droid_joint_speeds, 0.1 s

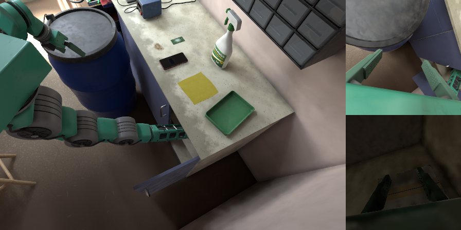R joints 58 20 18 27 54 -11 127, 410 -828 83, 56 -65 -51, -76 -65 0, 66. L joints -40 -32 86 82 57 -151 99, 358 -31 467, 34 -15 -93, -3 -99 15, 104. Torso joints 66. Base. Camera -97 -635 1106, 43 10 -90, 31 -95 4

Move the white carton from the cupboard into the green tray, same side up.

[-0.02, 0.35, -0.65, 0.22, 0.39, 0.07, -0.42, 0.36, 0.00, 0.02, -0.01, -0.01, -0.01, 0.01, 0.00, 0.00, 0.000, 0.000, 0.000, 0.00]
